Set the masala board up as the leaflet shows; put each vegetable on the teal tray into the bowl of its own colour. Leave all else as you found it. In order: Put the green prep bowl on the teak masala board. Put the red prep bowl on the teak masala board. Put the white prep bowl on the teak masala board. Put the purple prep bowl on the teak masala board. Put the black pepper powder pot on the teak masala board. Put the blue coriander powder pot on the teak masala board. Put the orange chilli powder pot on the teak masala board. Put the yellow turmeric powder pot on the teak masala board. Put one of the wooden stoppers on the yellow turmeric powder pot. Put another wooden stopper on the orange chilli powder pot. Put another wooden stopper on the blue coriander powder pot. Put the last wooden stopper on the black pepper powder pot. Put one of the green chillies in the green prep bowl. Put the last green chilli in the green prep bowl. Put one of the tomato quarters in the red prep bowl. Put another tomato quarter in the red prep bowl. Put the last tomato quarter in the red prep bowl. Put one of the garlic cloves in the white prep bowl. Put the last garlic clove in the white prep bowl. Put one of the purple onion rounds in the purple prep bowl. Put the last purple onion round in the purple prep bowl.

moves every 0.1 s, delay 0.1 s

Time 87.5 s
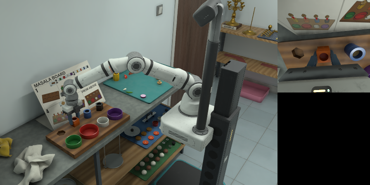C531 R408748577500600499563501578042e495659592

R500500500
hold
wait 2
R500494500
R500488500
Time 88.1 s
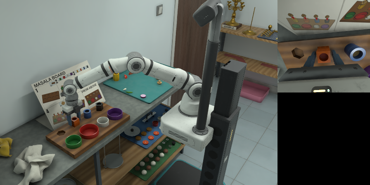C531 R408748577500600499563501578054e495659592

R501483500
R502480501500500500504
R507477508
R514477519501501501500
